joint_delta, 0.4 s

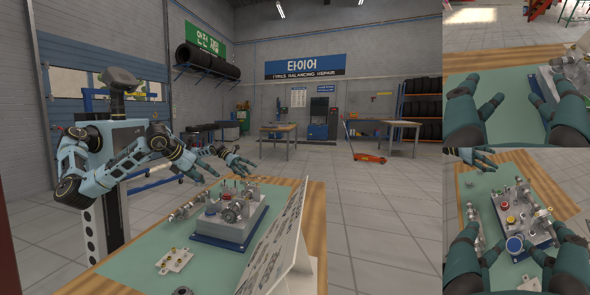R joints 52 32 -27 94 79 -86 61, 567 -106 232, 27 68 -68, 93 -37 0, 112, tips 19 -66 131, 19 66 131, -19 17 131, -19 -24 133. L joints 13 50 -13 113 34 -48 112, 607 296 145, 87 -15 -47, -17 -99 0, 112, tips 19 66 131, 19 -66 131, -19 -28 131, -19 29 131. Torso joints 678. Base. Camera 961 -772 463, -42 89 -17, 91 42 -1

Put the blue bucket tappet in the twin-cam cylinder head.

R480501498497494516484499m500489496r500513497 Li500500500m500499500r500500500 B500500500
